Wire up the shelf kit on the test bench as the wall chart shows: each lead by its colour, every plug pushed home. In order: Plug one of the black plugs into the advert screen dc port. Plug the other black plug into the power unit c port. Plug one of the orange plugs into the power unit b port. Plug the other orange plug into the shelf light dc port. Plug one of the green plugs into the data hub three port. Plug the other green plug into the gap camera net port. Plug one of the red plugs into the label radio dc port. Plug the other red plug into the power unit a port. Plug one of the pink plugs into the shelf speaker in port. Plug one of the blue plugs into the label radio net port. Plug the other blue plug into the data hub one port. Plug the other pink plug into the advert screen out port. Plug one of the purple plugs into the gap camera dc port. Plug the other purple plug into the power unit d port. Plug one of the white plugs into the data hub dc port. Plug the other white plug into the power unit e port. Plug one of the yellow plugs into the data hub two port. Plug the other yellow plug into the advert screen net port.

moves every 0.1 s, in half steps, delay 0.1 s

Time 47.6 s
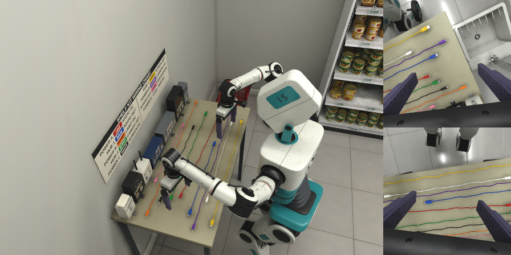C546 R526787519500600500441500419128e586732562 L464788424500600500441500419128e525733382

hold
R500494500 L500494500
R500482500e500482500 L500482500e500482500
R500466500e500464500 L500464500e500464500
R500452500e500456500 L500452500e499454502
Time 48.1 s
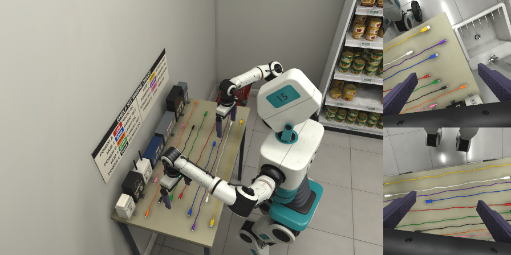C546 R525782519500600500441500419128e586728562 L464784424500600500441500419128e525729382

R500448500e501456498 L500448500e501454502
R500454500e501456498 L500454500e499458502
R500460500e500460500 L500460500e500460500
R500470500e499462504 L500472500e499464498
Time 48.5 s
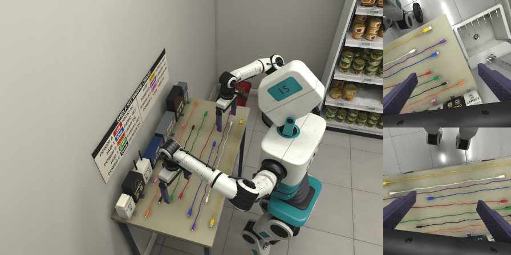C546 R526773519500600500442500419128e586720562 L464774424500600500441500419128e525722382

R500486500e499474504 L500486500e499476496
R500498500
hold
hold
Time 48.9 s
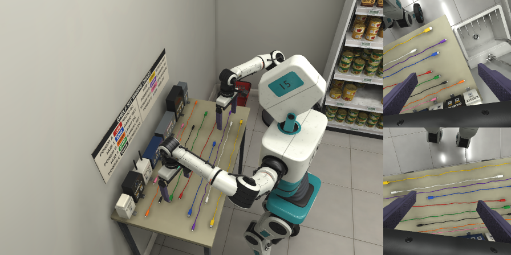C546 R526770519500600500441500419128e586715562 L464772424500600500441500419128e525717382

hold
hold
R499500498498500499500
R496502491494502500500
R495506482489506501500
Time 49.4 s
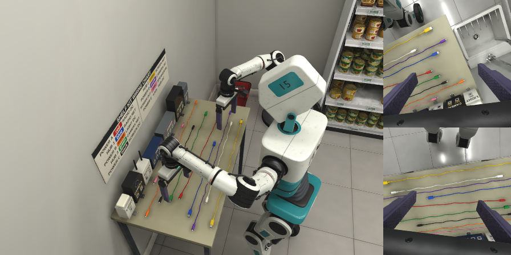C546 R525770519500600499441499419128e586716563 L464771424500600500441500419128e525717382

R492510471482510503500
R489510459474514503500
R485508450468520501500e499514518
R482504441463524500500e499516518
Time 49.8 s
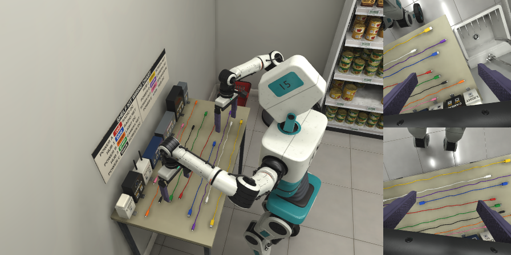C546 R523772512498599484434486426128e585718566 L464771424500600500441500419128e525717382

R478500433454528499500e499524527
R474490430449532496500e499530531
R470478429444538492500e499534533
R466466430437544488500e502538538
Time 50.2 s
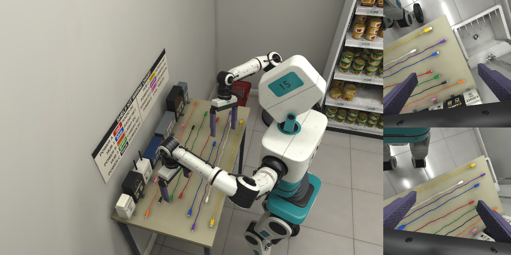C546 R518771497493588452419467451128e585724572 L464771424500600500441500419128e525717382

R458456436432548483500e503542540
R450444450428552475500e504546538
R440434468425556470500
R430428490421558463500
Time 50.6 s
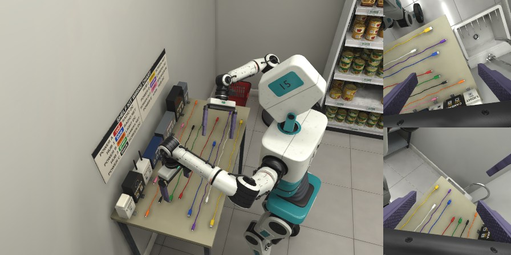C546 R509761484479556420405469503128e585734580 L464772424500600500441500419128e525717382

R422426517417560457500
R414434546414560452500
R408448574413560448500
R404464602411562441500
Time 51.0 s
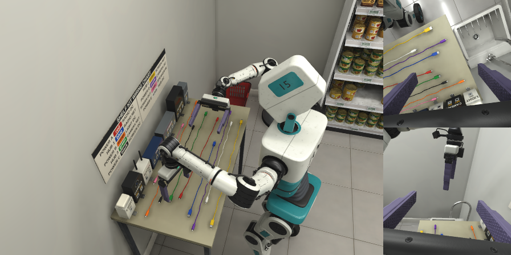C546 R491746490452514413416520550128e588746588 L464771424500600500441500419128e525717382

R408484625406562438500
R417506645402560436500
R431530659400560434500
R448552666398560435500
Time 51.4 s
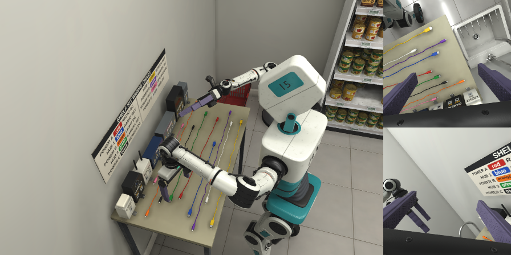C546 R472744518418493443466586538128e593756594 L464771424500600500441500419128e525717382

R467572665397558439500e528530518
R486586656398558444500e530522517
R505590641402558449500e527518514
R523594623409556455500e524512511
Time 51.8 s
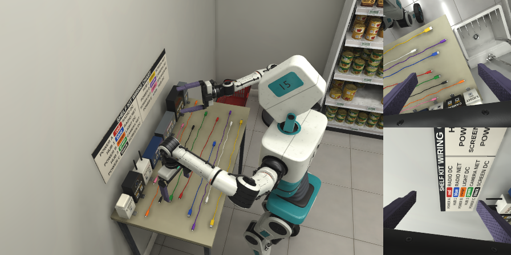C546 R466761553402508484513594467128e600762598 L464771424500600500441500419128e525717382

R537596604416554459500e528510512
R547594589425552464500e523506509
R554588574432550468500e524506509
R558582560439548472500e519502506
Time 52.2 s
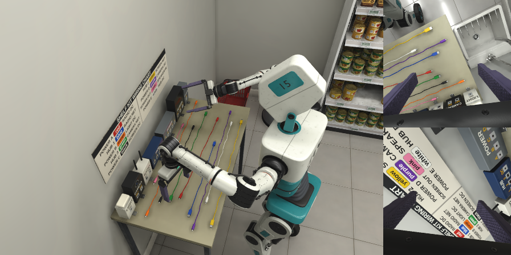C546 R475781575407536510510552415128e606764600 L464772424500600500441500419128e525717382

R559572548447544474500
R558564536455540477500
R555552526462536481500
R548548520470532483500
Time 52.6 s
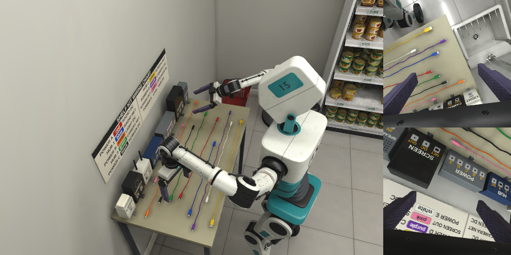C546 R487796584421558520486515402128e610765601 L464771424500600500441500419128e525717382

R541538516477526485500e508496502
R531526509482518489500
R521516506490512493500
R512510503495508496500
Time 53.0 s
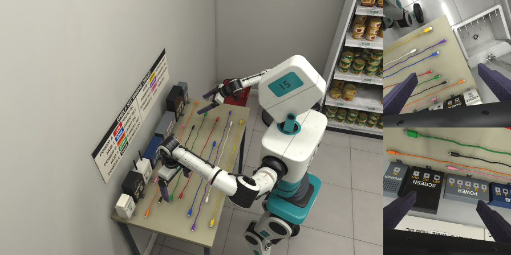C546 R496804587431568523470501405128e611765602 L464771424500600500441500419128e525717382

hold
hold
hold
hold
hold
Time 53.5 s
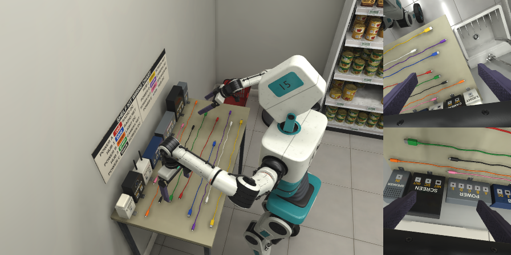C546 R497804588432569524468500405128e611765602 L464771424500600500441500419128e525717382

L499502496500498500500
L499508487500496500500
L498516479499492502500
L496524470499488504500
L496530462499484504500e505528468
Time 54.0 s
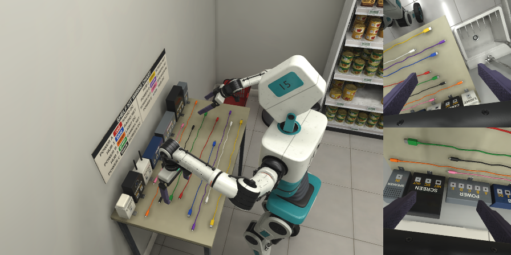C546 R496804588432569524468500405128e611765602 L464774421499600500445499416128e526719379

L496540457499480502500e504536464
L496550455499478502500e504542464
L497558460497480503500e505548462
L497564466498480506500e500556463
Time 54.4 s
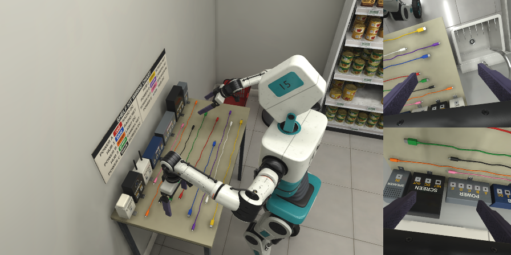C546 R496805588432569523468500405128e611765602 L463783412497600499458498409128e527728370

L496572476498480506500e498562464
L495578490500482506500e492566471
L491578508500486508500e486572475
L490576526502488509500e478576483
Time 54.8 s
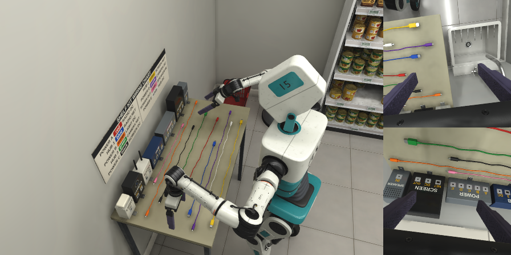C546 R497804588432569523468500405128e611765602 L462800408492600498472496404128e526743363

R500500500 L489572545503492511500e471572494
L486564563504496516500e466572501
L485550581505500520500e459568511
L484536598506504523500e455560518
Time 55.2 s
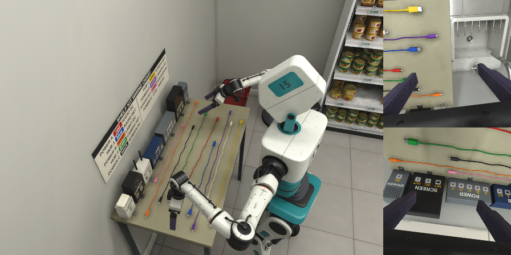C546 R497804588432569524468500405128e611765602 L459814419482598500477496403128e519759363

L487524604508506523500e451548527
L493514604508504523500
L495504603508502523500e449534539
L498492599507502525500
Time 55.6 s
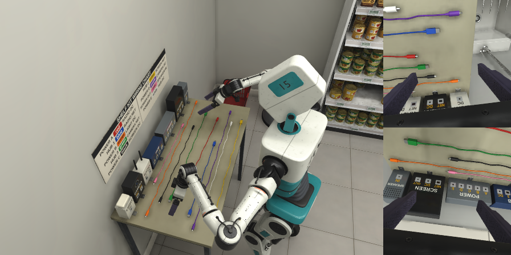C546 R497804588432569524468500405128e611765602 L457819441465594505475496403128e508769371

L502482596509504526500e451522546
L503474592509504526500
L505466585509506526500
L510468576512506524500e469482537
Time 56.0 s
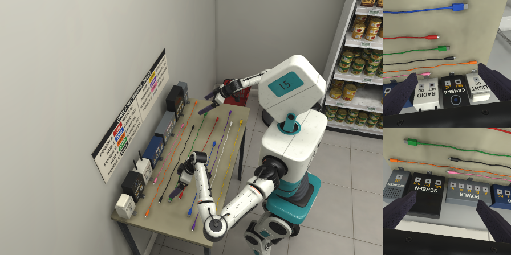C546 R497805588432569524468500405128e611765602 L457815462448585512473497404128e497774383

Re501504498 L509466563512506524500e480446527
Re502502501 L509464557510506522500e482452528
L511472547508506517500e484476527
L509482534505504512500e487486523
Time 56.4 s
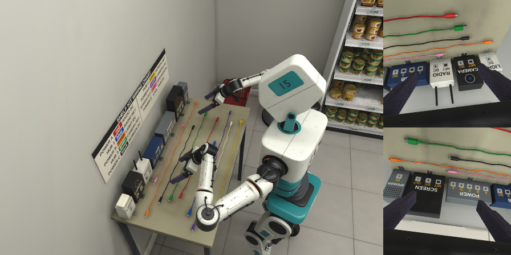C546 R497804588432569524468500405128e611765602 L459807476436574520470499405128e493766389

Re502496501 L504484522504502507500
L502488513503502505500
L503496505
hold
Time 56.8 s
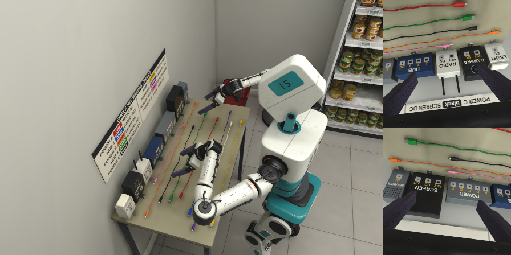C546 R497804588432569524468500405128e611765602 L460804480432569523468500405128e491764391

hold
hold
R501504496499506498460 L500504494501494498460
R502510494497512495460 L500508485499486496460
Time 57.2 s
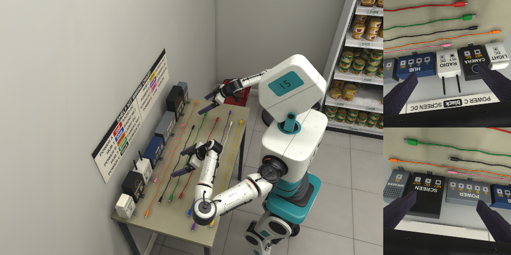C546 R497805587433570524466500406128e610765602 L460805480432570522470500405128e491764391

R501516490497522495460 L499514475498476493460
R501520488496530493500 L499520468498468491500
R501522484496534491500 L498522464498464491500
R501522484496534493460 L498522462498464491460
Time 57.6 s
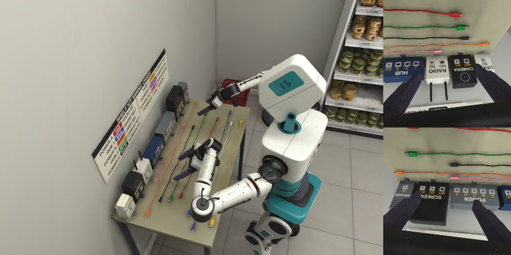C546 R497809585443574535448500415088e601765598 L460809473433574506491500400092e489764396

R502522484494534492460e443496473 L500522463501464490460
R502524484494534492463e446496472 L500522463501464490460
R502524484494534492500e448500471 L500522465501464490479
R502524484491534493500e451502469 L500522465501464490500
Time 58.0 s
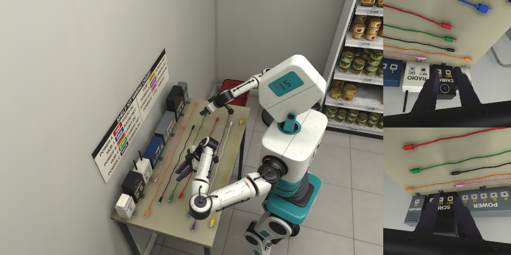C546 R497814581457579545427500431032e589765592 L460813465439579489518501402032e488766399

R502524484491534493500 L500520465503464490500
R502522484491534493500 L498520462503464490500e501502498
R501522484491534495500 L498522462503464490500e502502494
R501524482491534495500 L500522463504464493500e503502497
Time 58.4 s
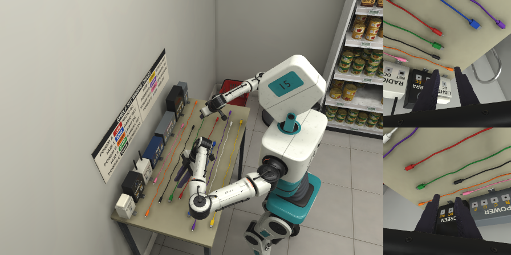C546 R498819578473583548412500452032e579766585 L460818457450583476545500410032e488767399

R502526484491534495500 L500522465504464493500
R502522484492534498500 L498520464507464491500
R502524484492534500500 L500522465507464491500
R502524484490534499500 L500522465506464493500
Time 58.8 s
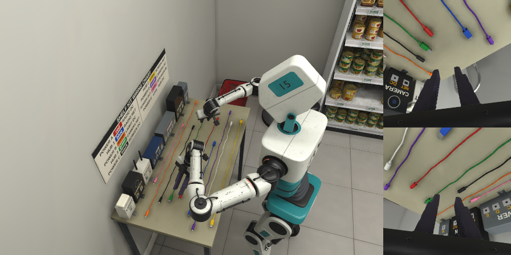C546 R498824574488587548403499477032e572769578 L460823449464587467567500426032e489768396

R500522485490534499500 L500522465506464493500
R501524484490534499500 L500522463508464494500
R501522482490534499500 L500522463508464494500
R503520482491534502500 L499522466507466496500
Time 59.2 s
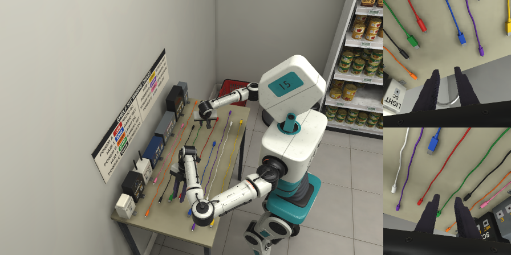C546 R499829571501591542400500503032e567772572 L460828441477590464585500447032e491770392

R503520482491532502500 L499524468509466496500
R502518484491530502500 L498524470509468496500
R501514488493522502500 L500518479507476498500
R500508494498512501500 L499512487502486499500
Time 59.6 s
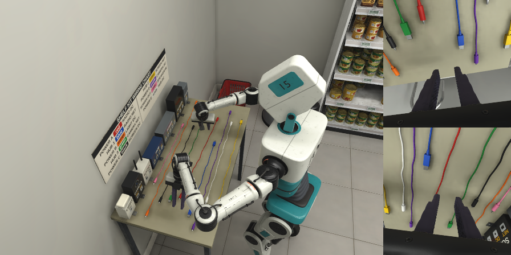C546 R499833567509593535403499525032e565775568 L460833435488593466595500468032e493771388

R499504496500506500500 L499506496500494500500
R501500498500502500500 L501502498500498500500
hold
hold
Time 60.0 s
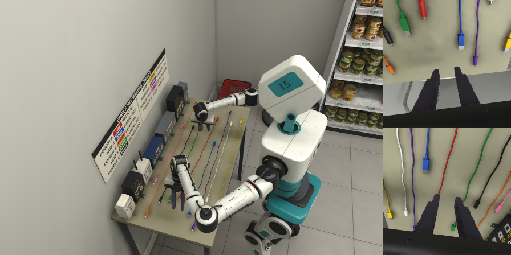C546 R499834567509593535404499528032e564775567 L460833434489593465596500471032e494771387

B501500500
B509500498
B524500494
B540500491
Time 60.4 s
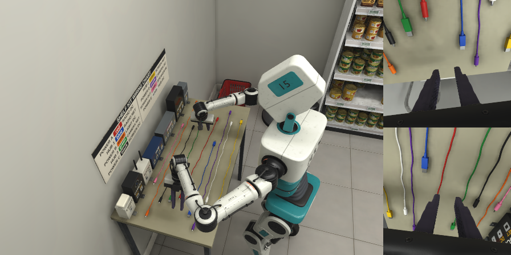C546 R497833570509593535404499528032e561775570 L456833437489593466595501470032e490771391

B550499489
B552499488
R500500500 B546500489
B534500492
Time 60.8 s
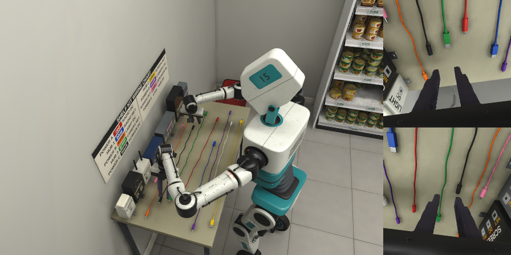C546 R483834587511593534405499532032e548775584 L437833456488593466594500467032e470771408

B518500496
hold
hold
hold
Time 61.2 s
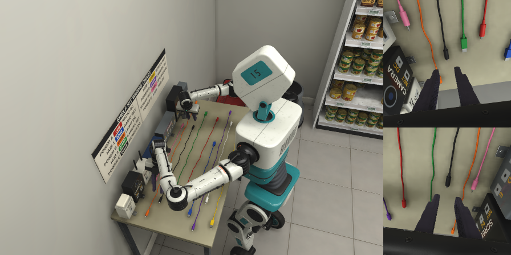C546 R480833590511593534405499532032e545775587 L434833460488593466594500466032e465771411

hold
hold
hold
R500504500500500500497 L500504500500500500497
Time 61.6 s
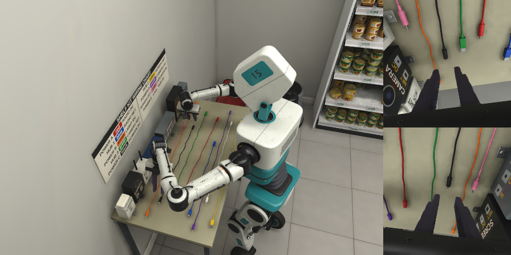C546 R480833590511593534405499532032e545775587 L434833460487593466594500466032e466771411

R499532502 L499532502
R498560501500502500500 L498560501
R498568501 L498568501500498500500
R498560501500502500500 L498560499
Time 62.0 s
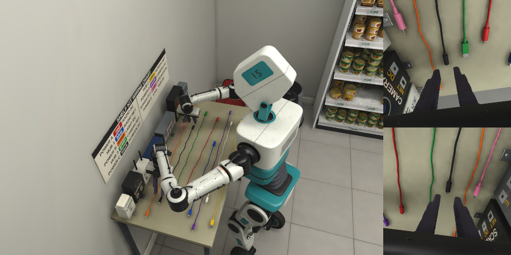C546 R480844591512593534406500533029e545781586 L434844460488593466594500467029e465774412

R499544502 L500542500
R500530500 L500528500
R500522500 L500522500
R500520500 L500520500
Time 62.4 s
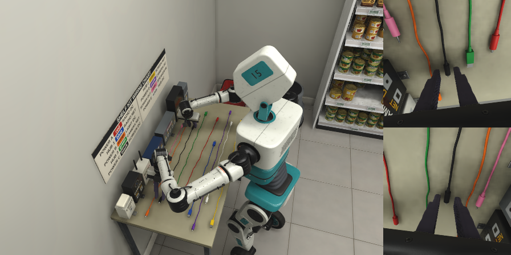C546 R479851591512593534406500534029e545785585 L434851460488593466595500467029e465776413

R500516500 L499516502
R500512500 L500512500
R500506500 L500508500
hold
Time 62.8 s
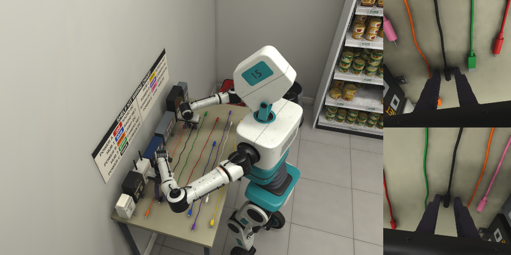C546 R480854591512593534406500534029e545786584 L434854460488593466594500467029e465777413

hold
R500506500500500500471 L500502500500500500471
hold
hold
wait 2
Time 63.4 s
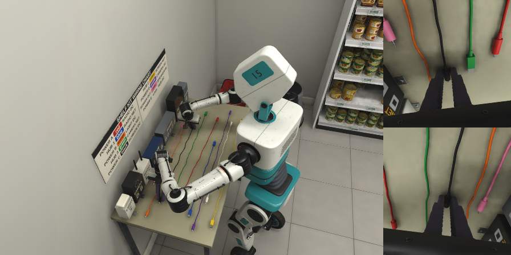C546 R480854590512593534406500533011e545786584 L434854460488593466594500467011e465777413

hold
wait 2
R499494504500498500500 L499490502500502500500
R501480504500494500500 L501476502500504500500
R511458505500488500500e518474532 L512456508500508500500
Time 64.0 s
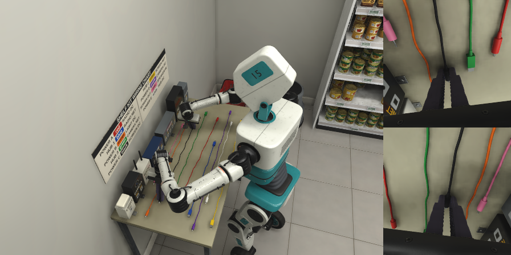C546 R480852591511593535405500532011e545785585 L434852460488593466594500466011e465776413

R520442504500480500500 L523444513500512500500
R529442506498470499500 L532442518500518500500
R537450510498464499500 L540448520500522500500
R546460513501462498500 L552460523498522499500
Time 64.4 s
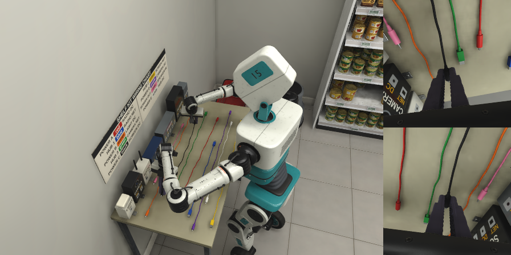C546 R486840593503593536401499511011e553780597 L440840464483593468589501454011e466773411

R552472515501462498500 L559470525499522498500e494488507
R558480517499464498500 L565480527501524498500
R561484520499464498500 L569484528500524500500
R562484518501462498500 L569484528500524500500
